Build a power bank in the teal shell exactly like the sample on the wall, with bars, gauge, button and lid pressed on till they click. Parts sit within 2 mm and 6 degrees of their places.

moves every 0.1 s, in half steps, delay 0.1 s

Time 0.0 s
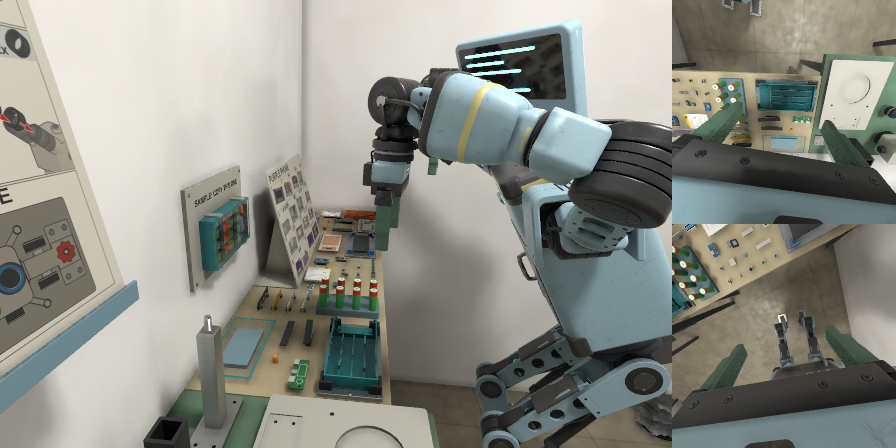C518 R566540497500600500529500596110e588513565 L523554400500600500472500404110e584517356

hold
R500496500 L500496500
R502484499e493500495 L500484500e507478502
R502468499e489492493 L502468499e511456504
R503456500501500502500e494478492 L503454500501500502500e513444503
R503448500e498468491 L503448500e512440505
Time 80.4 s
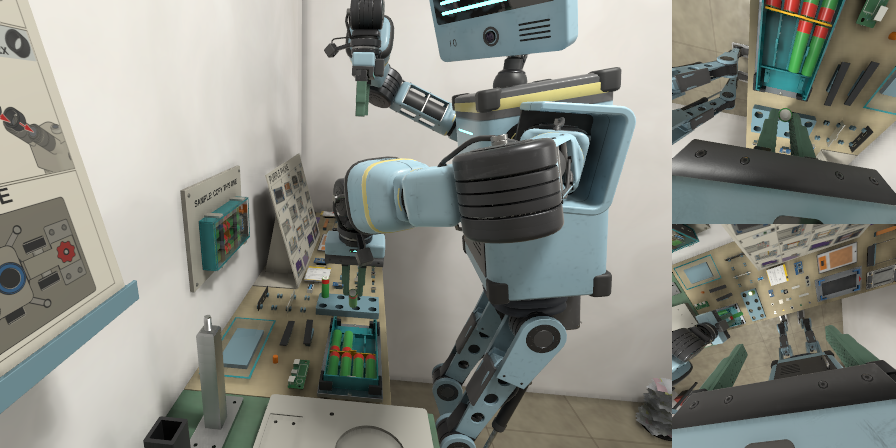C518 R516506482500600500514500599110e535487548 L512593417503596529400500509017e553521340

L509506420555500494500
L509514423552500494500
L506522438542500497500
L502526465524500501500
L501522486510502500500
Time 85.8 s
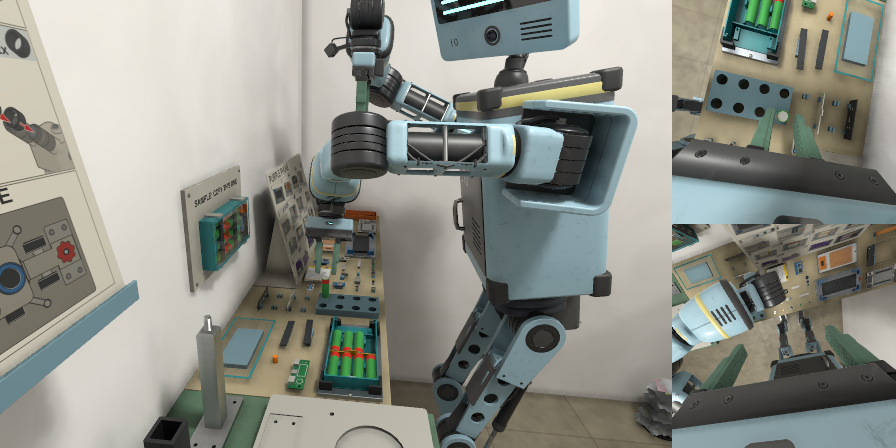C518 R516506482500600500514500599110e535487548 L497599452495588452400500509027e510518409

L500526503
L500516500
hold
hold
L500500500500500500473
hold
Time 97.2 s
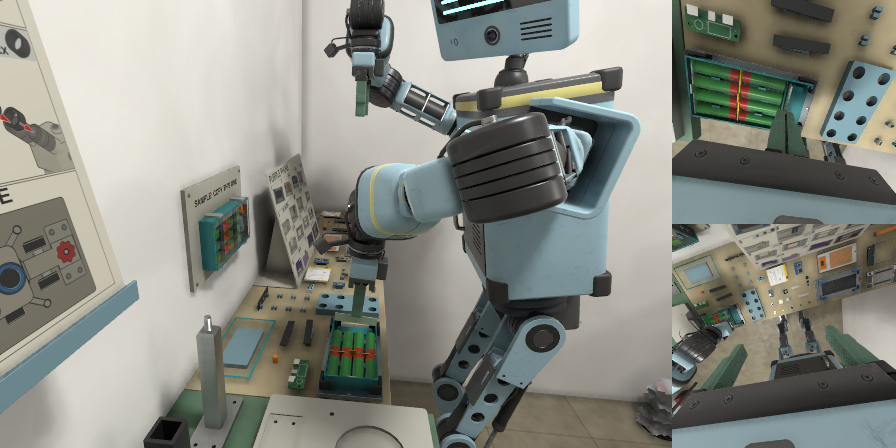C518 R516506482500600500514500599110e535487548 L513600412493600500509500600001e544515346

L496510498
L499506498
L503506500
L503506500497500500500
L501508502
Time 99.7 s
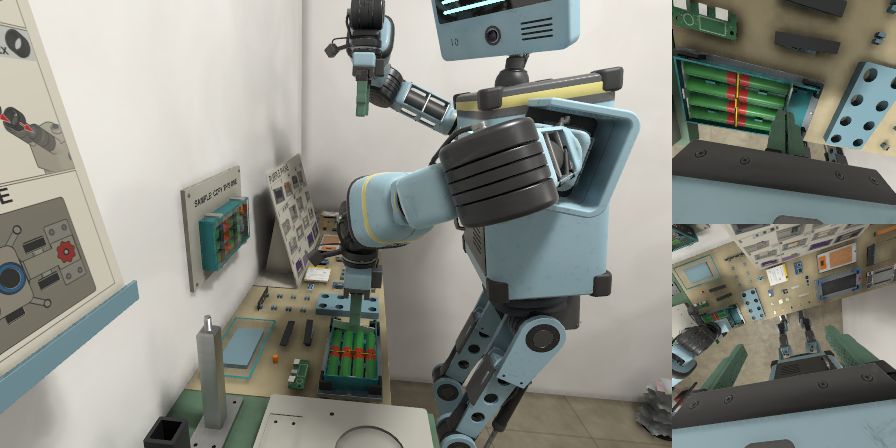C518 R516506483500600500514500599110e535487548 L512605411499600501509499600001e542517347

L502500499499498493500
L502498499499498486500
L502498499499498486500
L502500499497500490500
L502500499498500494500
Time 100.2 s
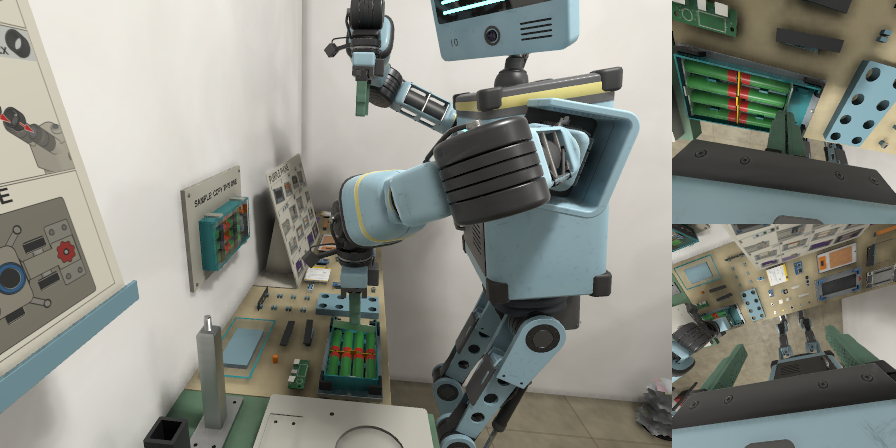C518 R516506482500600500514500599110e535487548 L513604411507600500507499600001e540516349

hold
hold
hold
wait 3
L500500500499500498500
hold
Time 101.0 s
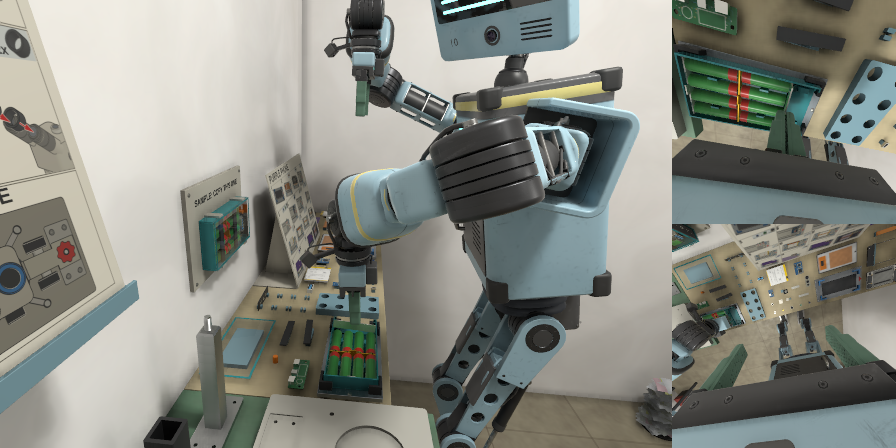C518 R516506482500600500514500599110e535487548 L513604411509600500507500600001e540516349

L501502502500500497500
L501504502501500494500
L500504500
hold
hold
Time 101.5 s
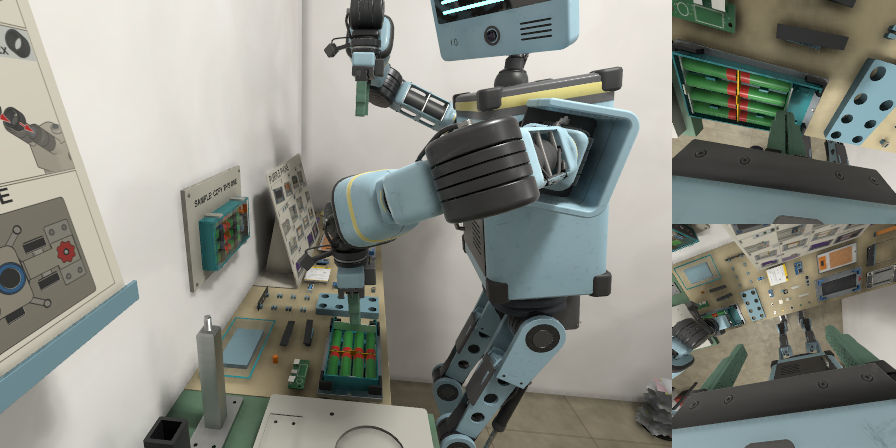C518 R516506482500600500514500599110e535487548 L513604411512599499507500600001e539516349

L500506500499502496500
L500512500499502493500
L499510498
L499504496500500497500
L500500497499500498500
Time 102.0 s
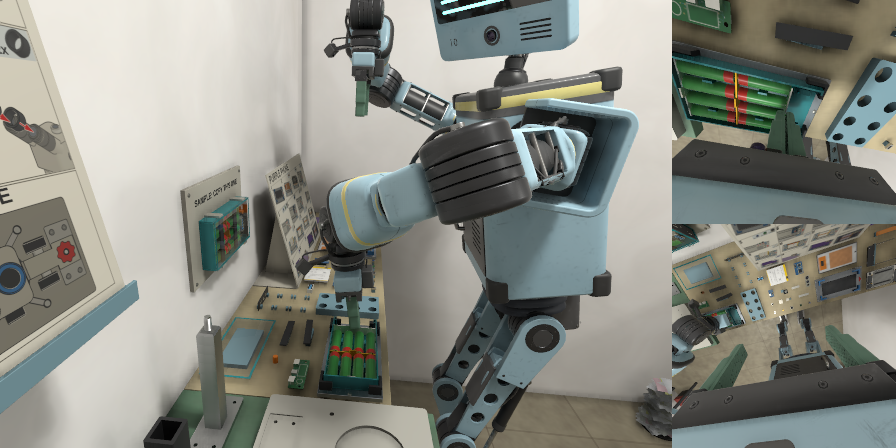C518 R516506482500600500514500599110e535487548 L513606411515599499508500600001e538517351

L500498500
L500500503
hold
L500500500
hold
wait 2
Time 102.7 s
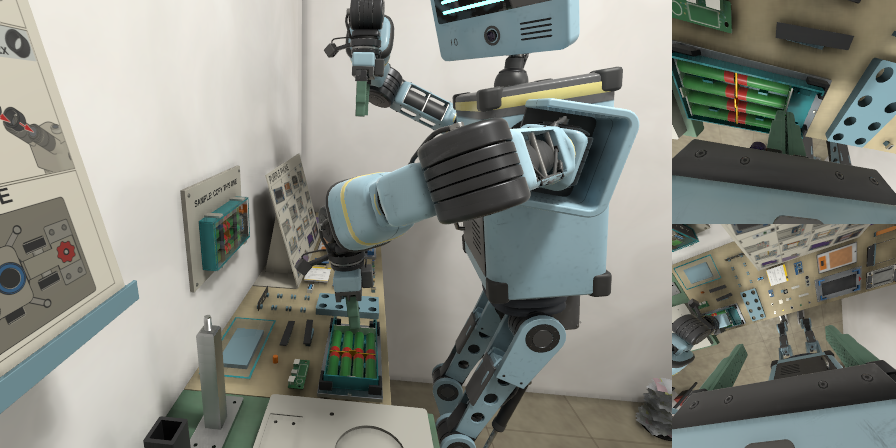C518 R516506482500600500514500599110e535487548 L513606411515599498508500600001e537517351

hold
L500500500497500500500
L500500500494500502500
hold
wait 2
L500504500
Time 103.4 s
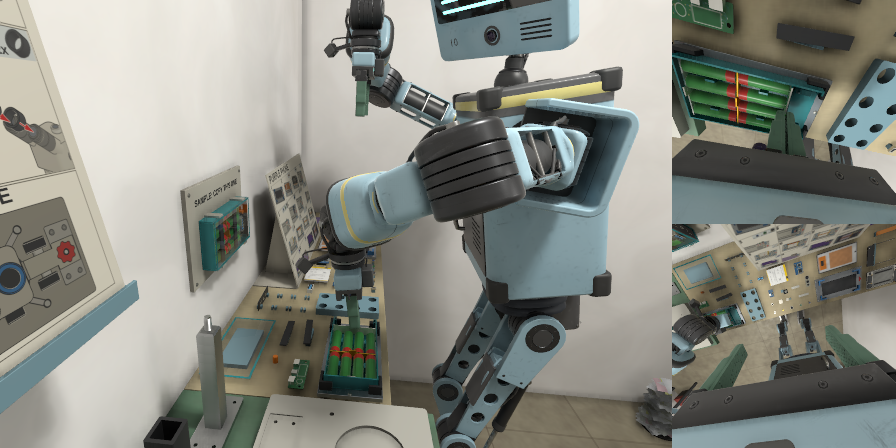C518 R516506482500600500514500599110e535487548 L513606411515599496508503600001e537517352

L500508500
hold
hold
hold
L500500500
L500496500
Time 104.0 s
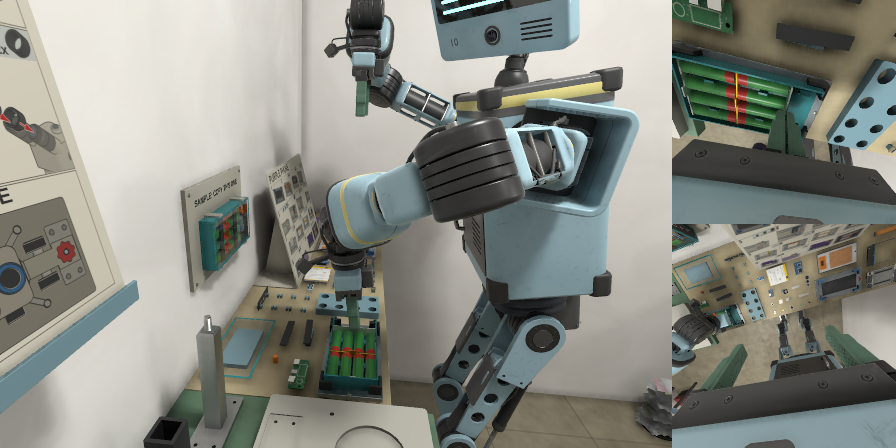C518 R516506482500600500514500599110e535487548 L513606411515599496508503600001e536517352

hold
hold
hold
hold
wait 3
L500500500500500497500
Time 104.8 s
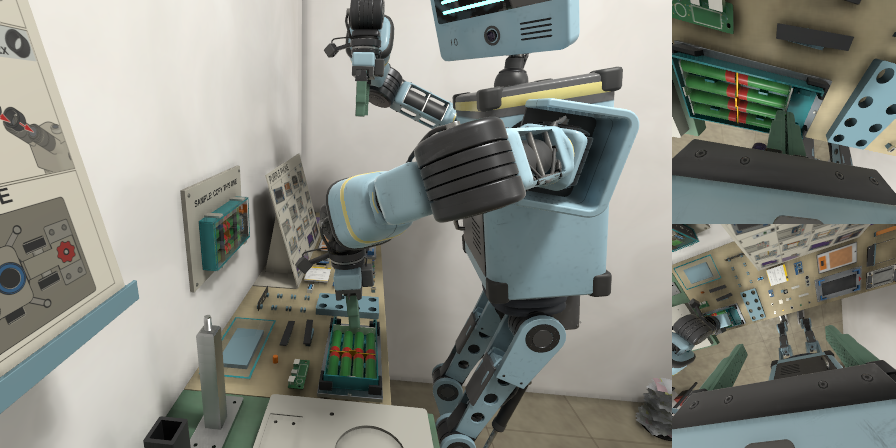C518 R516506482500600500514500599110e535487548 L513606411515599496508503600001e537517352

L500502500502498496500
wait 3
L500502500
L500506500
L500506500
hold
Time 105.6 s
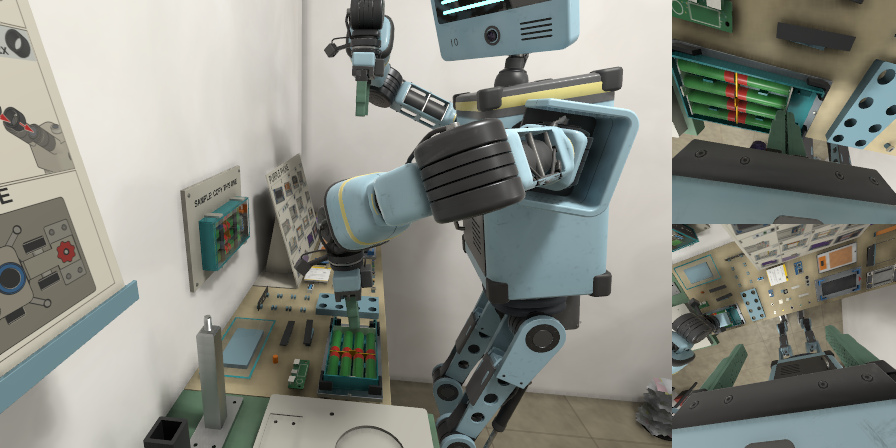C518 R516506482500600500514500599110e535487548 L513606411516599497507502600001e536517352

hold
L500502500
L500498500
L500496500
hold
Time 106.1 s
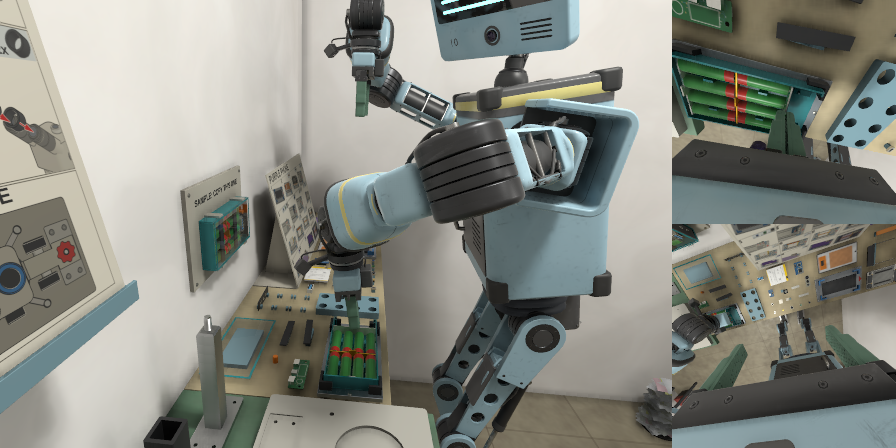C518 R516506482500600500514500599110e535487548 L513606411516599497507502600001e536517352

hold
hold
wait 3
L500504500
L500508500
L500508500
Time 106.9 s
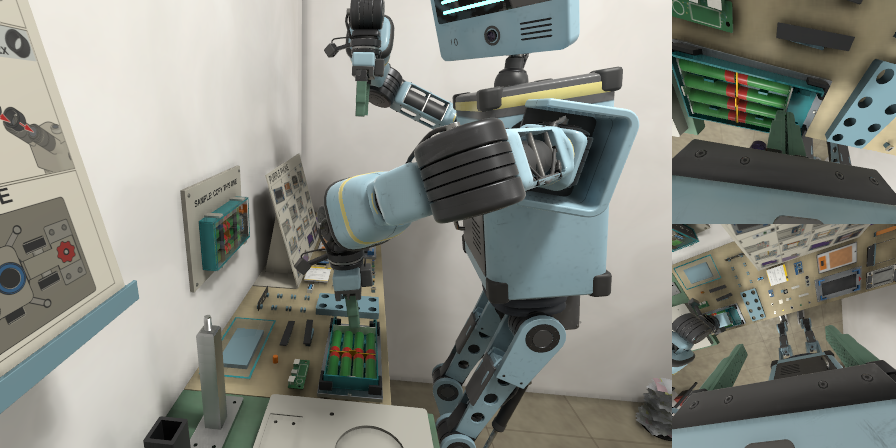C518 R516506482500600500514500599110e535487548 L513606411516599497507502600001e536517352

hold
hold
L500500497
L500496497
L500496500
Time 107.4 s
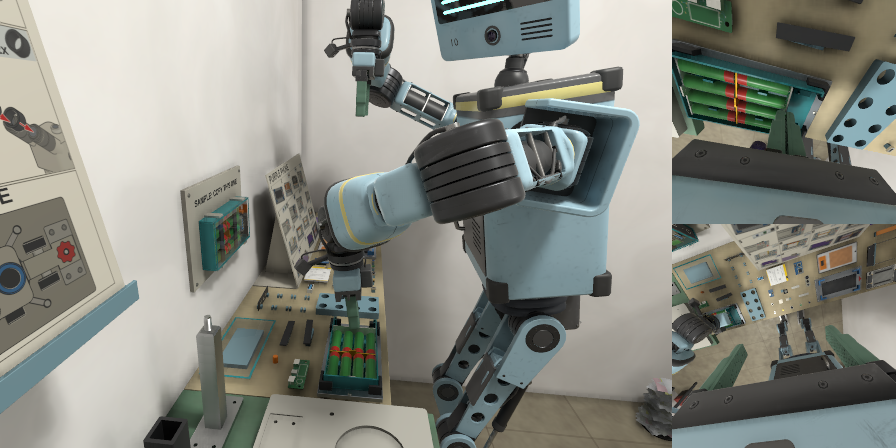C518 R516506482500600500514500599110e535487548 L513606410516599497507502600001e537517351

hold
hold
hold
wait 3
L500504500
L500510500
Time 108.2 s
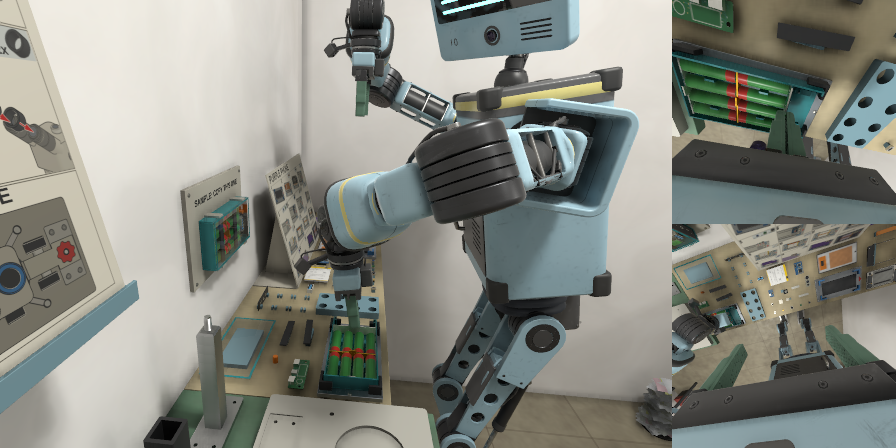C518 R516506482500600500514500599110e535487548 L513606411516599497507502600001e537517352

hold
hold
hold
L500500500
L500496500
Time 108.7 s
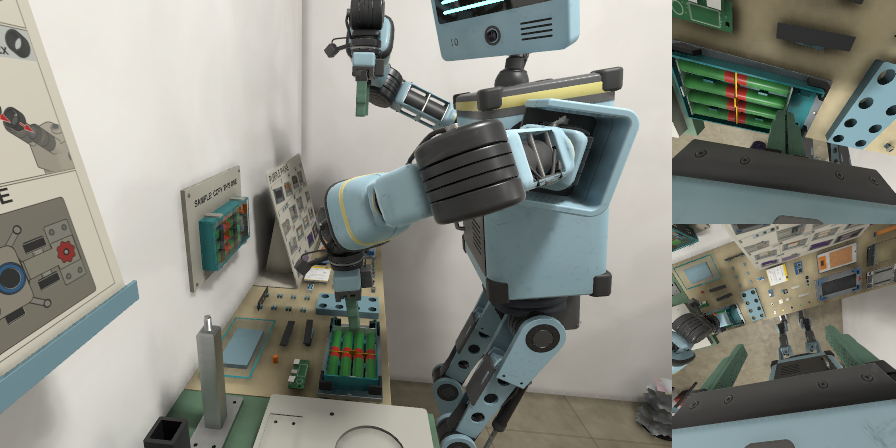C518 R516506482500600500514500599110e535487548 L513606411516599497507502600001e537517352

hold
hold
hold
hold
hold
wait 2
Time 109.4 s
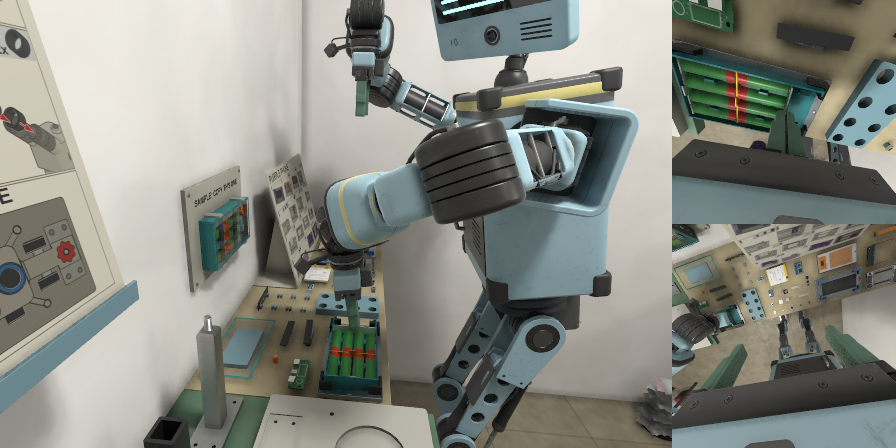C518 R516506482500600500514500599110e535487548 L513606411516599497507502600001e537517352

L500504500
L500508500
L500508500
hold
hold
L502500499
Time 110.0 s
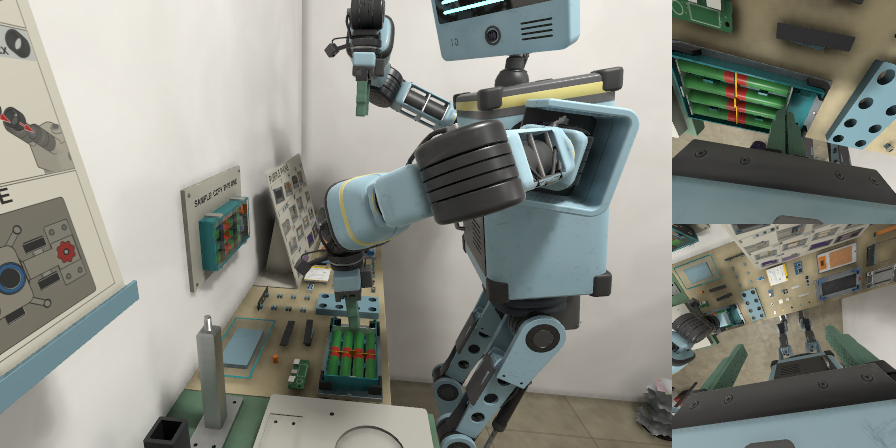C518 R516506482500600500514500599110e535487548 L513606411516599497507502600001e536518352

L502496499
hold
hold
hold
hold
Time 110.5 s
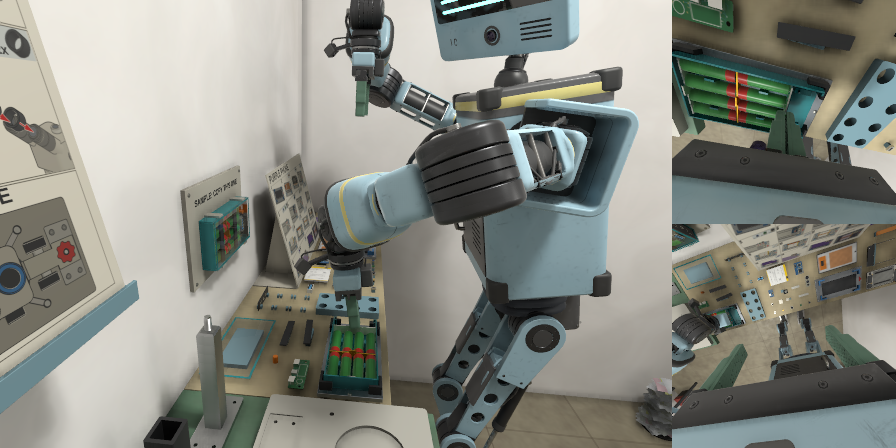C518 R516506482500600500514500599110e535487548 L513606411516599497507502600001e537517351

hold
hold
hold
L498500501504502499500
L498502501509502498500
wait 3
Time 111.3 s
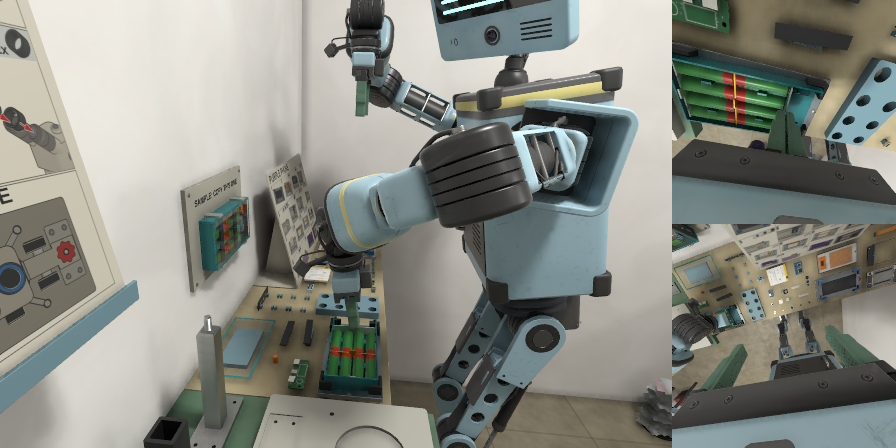C518 R516506482500600500514500599110e535487548 L512606411517599501508498600001e538518350

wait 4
L500502500
L500506500
hold
hold
hold
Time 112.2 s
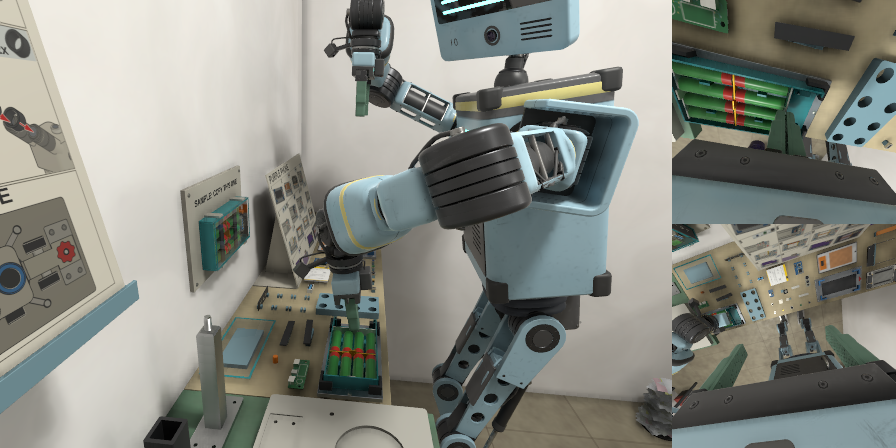C518 R516506482500600500514500599110e535487548 L512607411517599500508498600001e538518351

L500504500
L500508500
L500508500
hold
hold
hold
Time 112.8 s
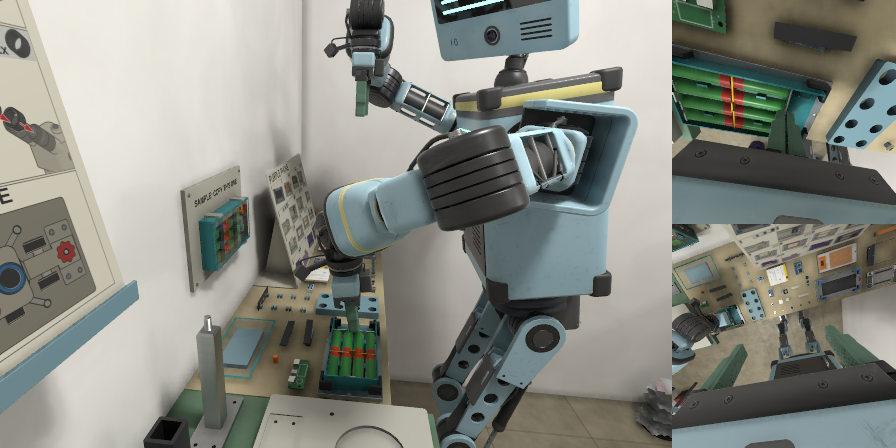C518 R516506482500600500514500599110e535487548 L513608411517599500508498600001e537519351

L500500500500500500511
hold
hold
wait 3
L500492500
L499486498500498500512
